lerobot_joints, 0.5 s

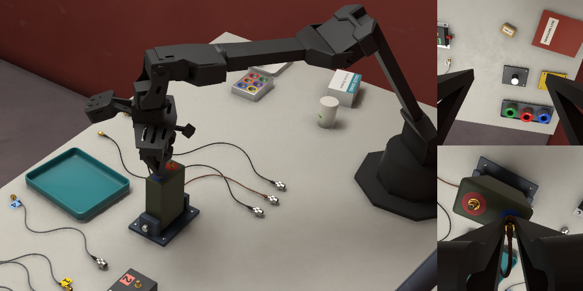R joints 45 34 56 0 90 21, 424 -105 954, -1 -1 -100, -41 91 -1, 7. L joints -2 -1 77 4 106 -2, 397 470 1119, -3 -7 -100, 1 100 -7, 66. Camera -73 715 1734, 34 -72 -60, -88 -47 6
{"right_j1.pos": 45.1, "right_j2.pos": 34.5, "right_j3.pos": 56.4, "right_j4.pos": 0.0, "right_j5.pos": 90.3, "right_j6.pos": 20.9, "right_grip.pos": 11, "left_j1.pos": -2.2, "left_j2.pos": -1.2, "left_j3.pos": 77.2, "left_j4.pos": 3.9, "left_j5.pos": 106.1, "left_j6.pos": -1.9, "left_grip.pos": 100}

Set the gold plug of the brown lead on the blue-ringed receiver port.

{"right_j1.pos": 45.1, "right_j2.pos": 34.5, "right_j3.pos": 56.4, "right_j4.pos": -0.4, "right_j5.pos": 90.8, "right_j6.pos": 80.0, "right_grip.pos": 0, "left_j1.pos": -2.2, "left_j2.pos": -1.2, "left_j3.pos": 77.2, "left_j4.pos": 3.9, "left_j5.pos": 106.1, "left_j6.pos": -1.9, "left_grip.pos": 100}
